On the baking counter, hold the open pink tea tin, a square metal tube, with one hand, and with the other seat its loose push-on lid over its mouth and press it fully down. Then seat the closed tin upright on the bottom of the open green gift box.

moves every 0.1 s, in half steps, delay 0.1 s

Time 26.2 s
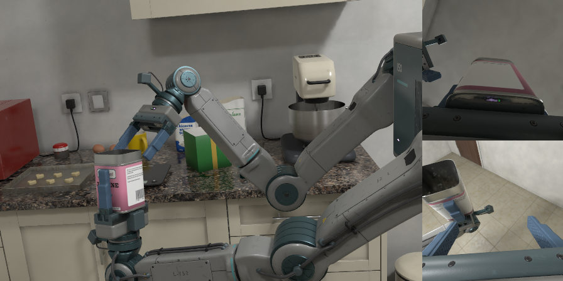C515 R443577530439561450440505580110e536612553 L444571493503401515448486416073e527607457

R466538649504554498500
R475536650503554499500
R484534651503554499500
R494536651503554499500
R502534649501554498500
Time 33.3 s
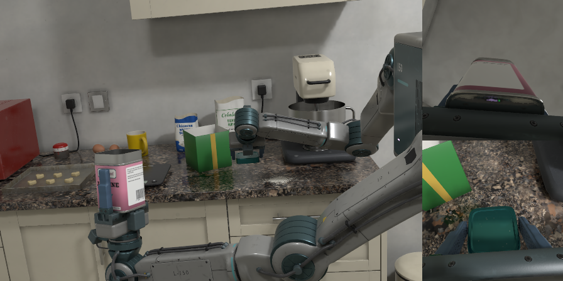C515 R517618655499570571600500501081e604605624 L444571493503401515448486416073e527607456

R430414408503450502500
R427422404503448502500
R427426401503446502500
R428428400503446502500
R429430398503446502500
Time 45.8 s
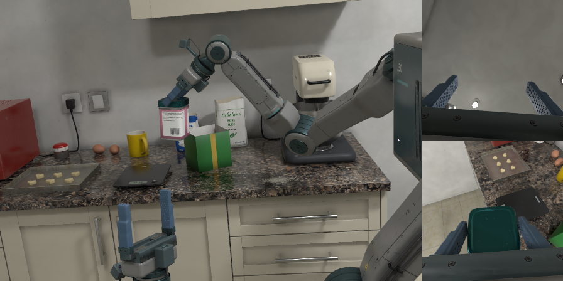C515 R465565631432567530541501591081e563595617 L459580469503401515448486416110e547628444

R548498656499552497500
R548498656501552498500
R549498655501550498500
R549498655501550498500
R552496654499550497500
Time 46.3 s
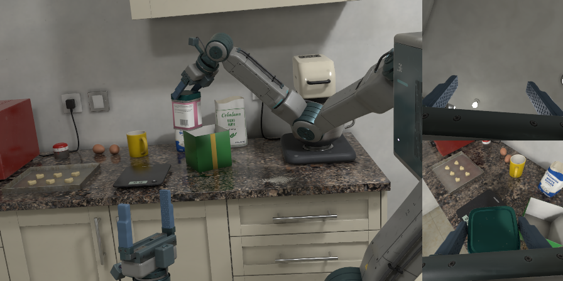C515 R473566662447568551569500572081e570588626 L459580469503401515448486416110e547628444

R552496654499550497500
R551498652499550497500
R549504645499548497500
R545516633499544497500
R536530603499536497500
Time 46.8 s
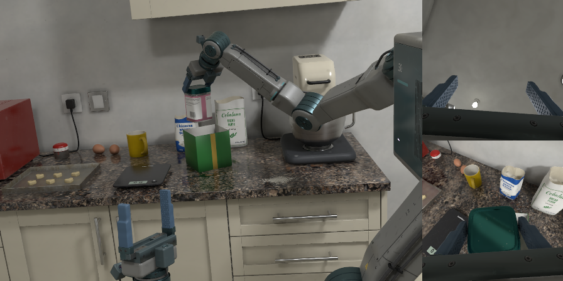C515 R482567690465569563587499549081e570582628 L459580469503401515448486416110e547628444

R525540566500524500500
R515538532
R508524510
R504508501500502500500
hold
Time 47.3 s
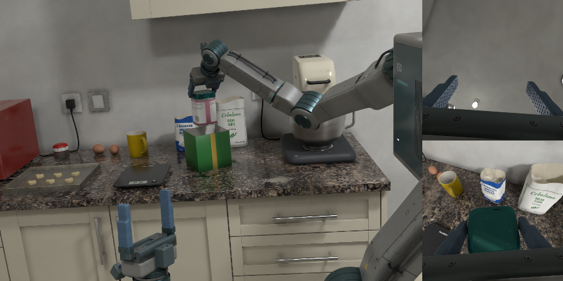C515 R486574702474570567593499536081e569581629 L459580469503401515448486416110e547628444

hold
hold
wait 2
R502494494
R503492492
hold
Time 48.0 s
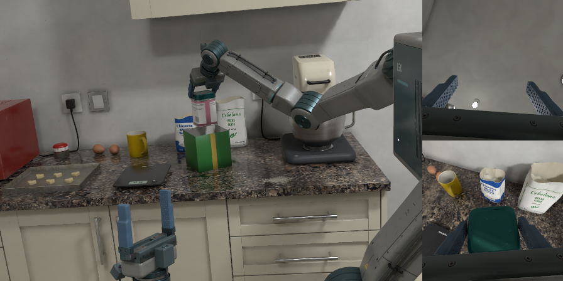C515 R485574701475570567593499536081e569581628 L459580469503401515448486416110e547628444

hold
hold
hold
R502514497
R502538497
R501570496
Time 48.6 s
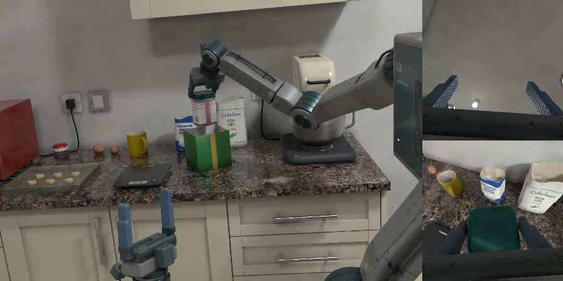C515 R485575701475570567593499536081e570582628 L459580469503401515448486416110e547628444

R501592496
R502606497
R502610497
R502606497
R502598497
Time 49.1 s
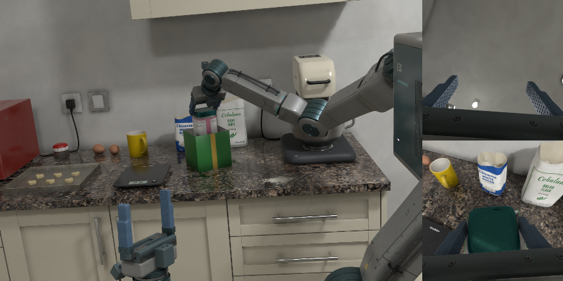C515 R485594701475570567593499536081e575590627 L459580469503401515448486416110e547628444

R503580495
R505564496
R505548496
R504538498
R502524497
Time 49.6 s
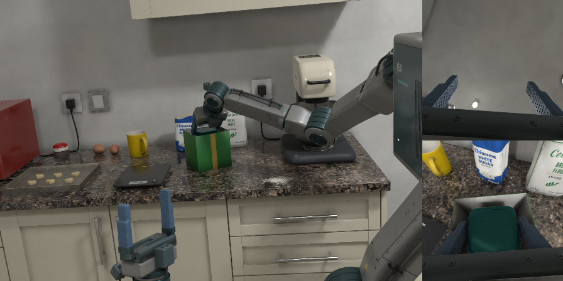C515 R485610701475570567593499536081e578595625 L459580469503401515448486416110e547628444

hold
hold
hold
R502502497500500500500
hold
hold
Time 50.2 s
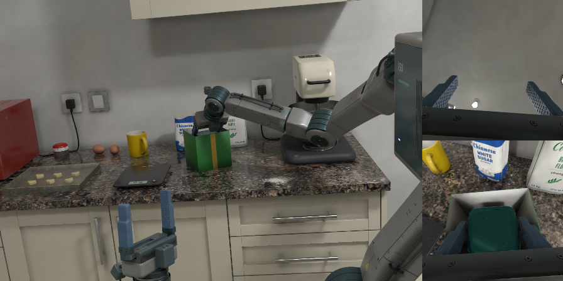C515 R485611701475569568593499536081e578595625 L459580469503401515448486416110e546628444

R502504497500500500510
hold
hold
R501504498
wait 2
R502490497
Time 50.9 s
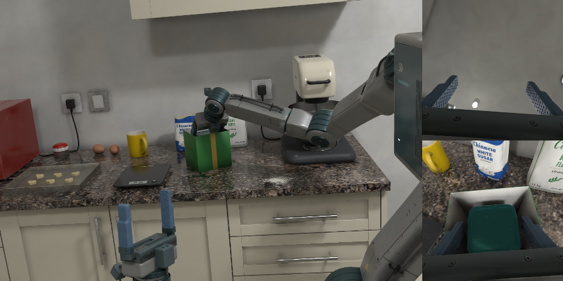C515 R485613701475569567593499536091e578596625 L459580469503401515448486416110e546628444

R503472495
R503452495500500500519
R505428493
R507408486
R517400461
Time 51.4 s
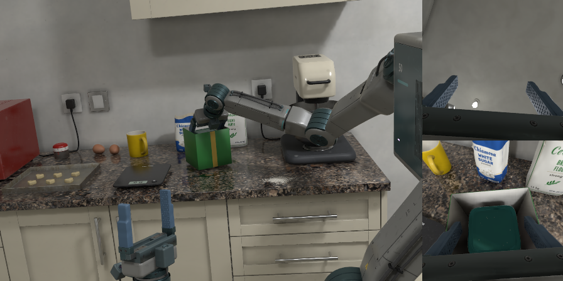C515 R485606701475570567593499536100e578593626 L459580469503401515448486416110e547628444

R528400434
R533408416
R535420410
R531436422
R526452438
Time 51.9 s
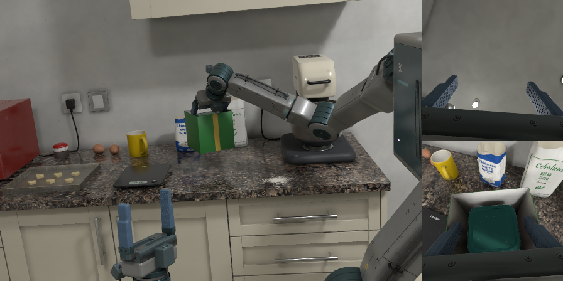C515 R489591690475569567593499536100e582590629 L459580469503401515448486416110e547628444

R517468461
R510482478
hold
hold
hold
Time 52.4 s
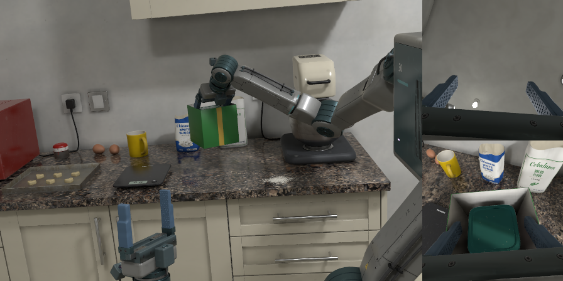C515 R492585682475570567593499536100e584589631 L459580469503401515448486416110e546628444

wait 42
R498508511
R492522526
R484542545
R480554557
R478560565
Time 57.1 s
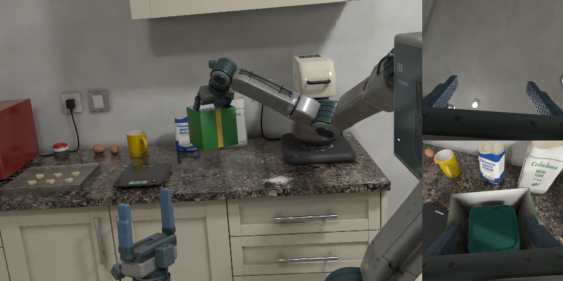C515 R490589687475570567593499536100e583591629 L459580469503401515448486416110e547628444

R478562567
R480564561
R482562551
R489560534
R495556518
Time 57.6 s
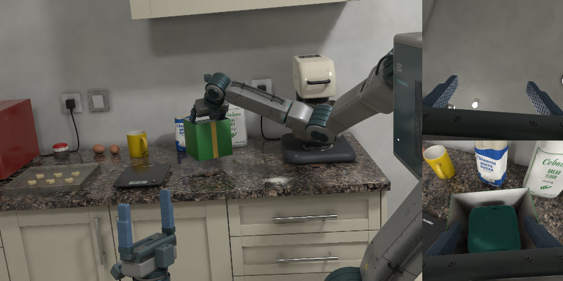C515 R485603700475570567593499536100e578593626 L459580469503401515448486416110e547628444

R500546507
R503538499
R504522498
hold
hold
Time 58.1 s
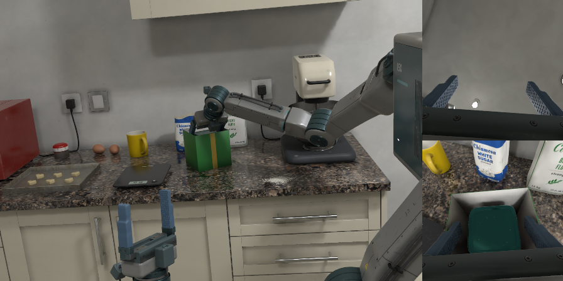C515 R485611701475569567593499536100e578595625 L459580469503401515448486416110e547628444

R502502497500500500490
hold
hold
hold
hold
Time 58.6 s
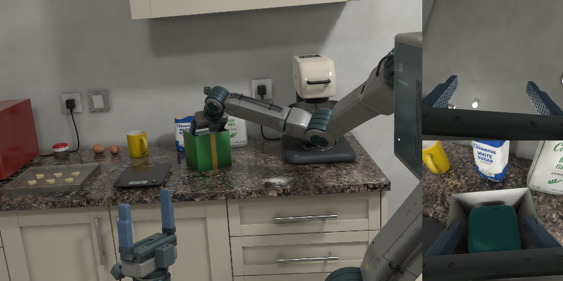C515 R485612701475569567593499536090e578595625 L459580469503401515448486416110e546628444

hold
hold
hold
hold
hold
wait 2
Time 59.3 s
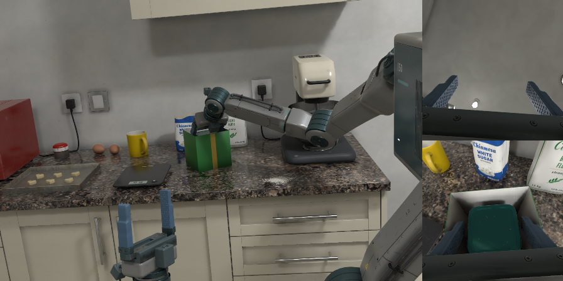C515 R485612701475569567593499536090e578595625 L459580469503401515448486416110e547628444

hold
R501496498
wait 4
R504472498
R504448498
R503420495
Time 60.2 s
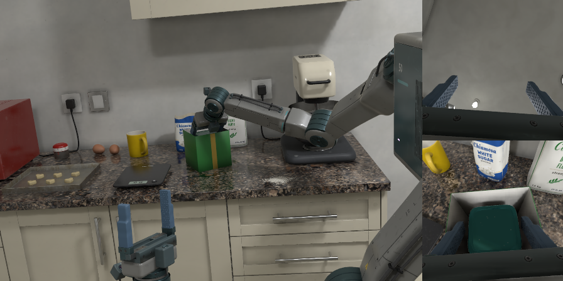C515 R485610702475569567593499536090e578595625 L459580469503401515448486416110e547628444

R505404489
R514398466
R524400444
R533410421
R536422408500500500520
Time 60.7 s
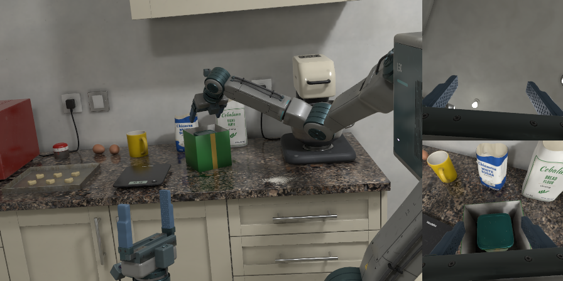C515 R486594697475569568593499536090e578591628 L459580469503401515448486416110e547628444

R533438416
R527452432
R518470456
hold
hold
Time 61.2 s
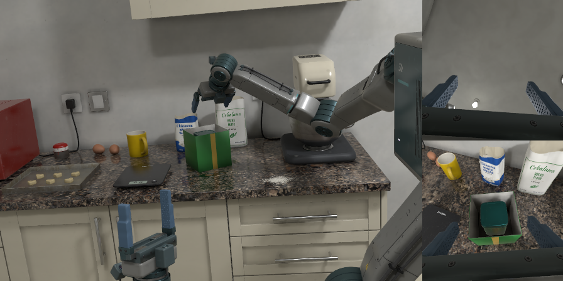C515 R492583683475569568593499536110e583589630 L459580469503401515448486416110e546628444

hold
hold
hold
hold
hold
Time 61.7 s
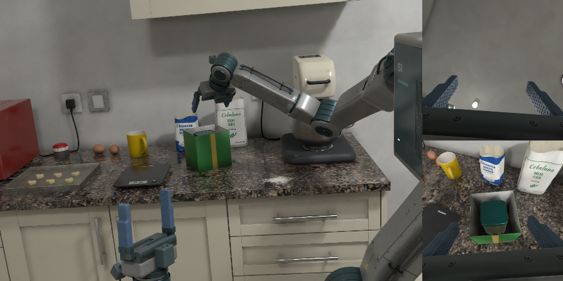C515 R492583683475569567593499536110e583589631 L459580469503401515448486416110e546628444

hold
hold
hold
hold
hold
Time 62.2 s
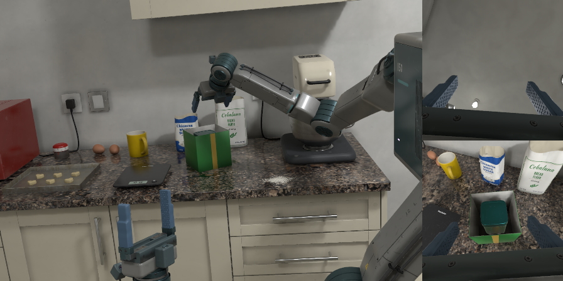C515 R492583683475569567593499536110e583589631 L459580469503401515448486416110e546628444

done
